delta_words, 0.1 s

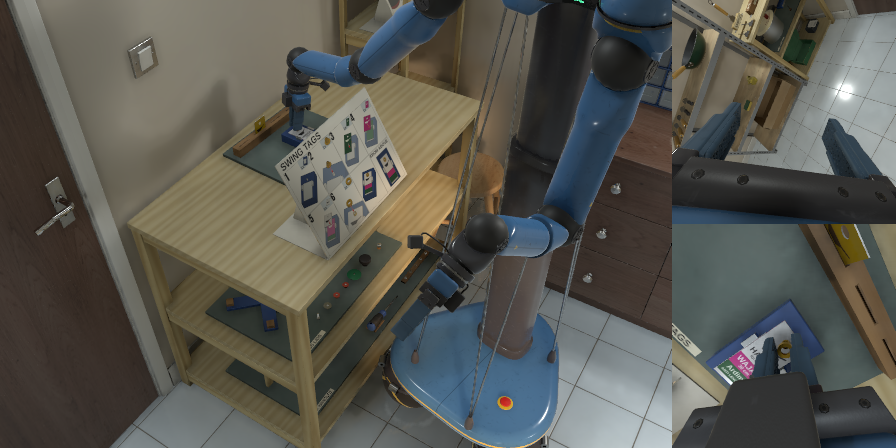R -180 1309 1825, -12 99 -7, -48 1 88, 18. L 82 1006 773, -67 57 -47, 16 74 66, 94. Base. Camera 1380, -3 69 72, 100 4 0

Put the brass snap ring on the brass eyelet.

R left 1 down 2 near 1 close 6 L right 0 B500500500
